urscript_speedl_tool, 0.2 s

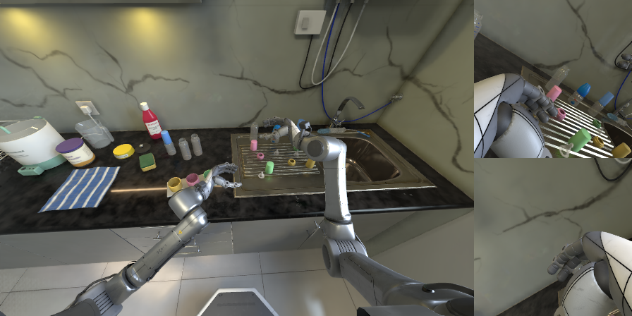R 109 362 532, -88 33 34, 35 -5 94, 65, tips 12 10 134, 26 91 135, 6 91 135, -11 43 71. L -2 509 413, 93 30 22, 23 0 -97, 67, tips 12 -10 134, 25 -93 135, 6 -93 135, -11 -93 131. Camera 1470, 0 70 71, 100 0 0

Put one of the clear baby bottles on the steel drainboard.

speedl(in_tool([0.010, 0.002, 0.234, 0.11, -0.42, 0.00]), a=5) # right
rq_move(95) # right
set_thumb([0.000, 0.000, 0.000]) # right
set_index([0.000, 0.000, 0.000]) # right
set_middle([0.000, 0.000, 0.000]) # right
set_ring([0.000, 0.000, 0.000]) # right
speedl(in_tool([-0.006, 0.002, 0.007, 0.00, 0.00, 0.00]), a=5) # left
rq_move(89) # left
set_thumb([0.000, 0.000, 0.000]) # left
set_index([0.000, 0.000, 0.000]) # left
set_middle([0.000, 0.000, 0.000]) # left
set_ring([0.000, 0.000, 0.000]) # left
